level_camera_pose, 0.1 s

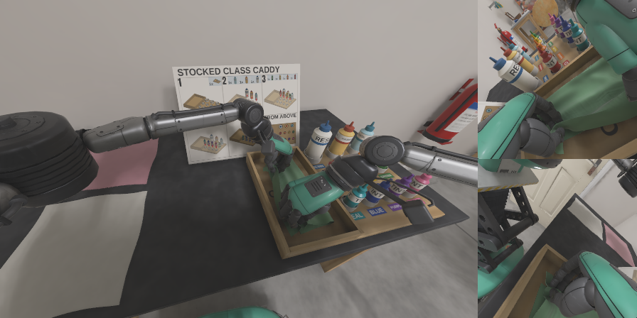R 152 367 172, 1 100 0, -97 1 -23, 1, tips 15 40 122, 21 56 124, 4 57 124, -13 55 122, -27 57 109. L 123 366 338, -2 100 -1, -97 -2 -23, 0, tips 16 -43 121, 21 -58 124, 4 -59 124, -13 -57 122, -28 -59 109. Base. Head -9 31. Camera 400, 2 69 72, 100 -3 0
R538592293501600500403501477001t500500500i500500500m500500500r500500500l500500500 L531592335498600499403498477000t500500500i500500500m500500500r500500500l500500500 B500500500 E500500

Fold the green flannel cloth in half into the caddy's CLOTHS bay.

R538592293501600500403501477005t500496501i500500501m500501501r500498500l500498500 L531592335498600499403498477001t500503501i500501500m500500499r500501500l500501500
